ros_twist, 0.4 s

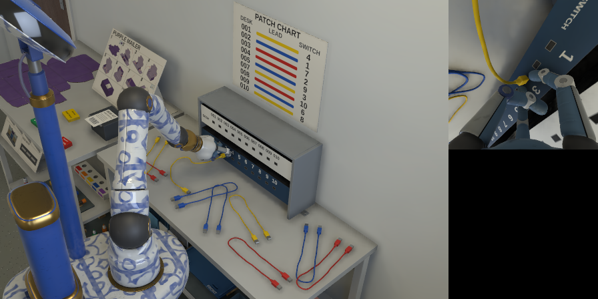R 559 335 91, 76 9 -65, 64 10 76, 31, tips 0 29 102, 18 9 144, -19 9 144. Base. Camera -284 -1021 1291, 43 68 -59, 85 -53 0

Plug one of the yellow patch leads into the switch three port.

twist: {linear: {x: -0.002, y: 0.000, z: 0.002}, angular: {x: 0.00, y: 0.00, z: 0.00}}
gripper: {position: 0.033}
thumb: {thumb_x: 0.000, thumb_y: 0.000, thumb_z: 0.000}
index: {index_x: 0.003, index_y: 0.010, index_z: 0.007}
middle: {middle_x: -0.001, middle_y: 0.006, middle_z: 0.006}
cmd_vel: {linear: {x: 0.000, y: 0.000}, angular: {z: 0.000}}
